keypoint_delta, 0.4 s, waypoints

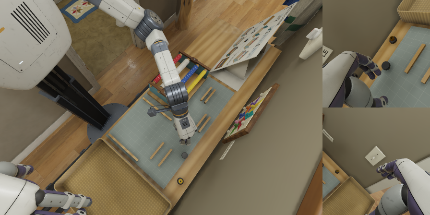R -178 282 -26, 0 100 0, 90 0 -44, 96, tips 15 -12 123, 21 106 124, 4 106 125, -13 107 122, -28 104 102. L 70 692 146, -1 100 0, -41 -1 91, 42, tips 15 -18 124, 23 -75 125, 6 -76 125, -10 -40 66, -22 -39 60. Base. Camera 802, -2 93 37, 100 2 0

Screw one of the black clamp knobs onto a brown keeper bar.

R500500499500501501500501501t500500500 L523539423482501485524500516t500500500i500500500m500499500r500500500l500500500 B500500500
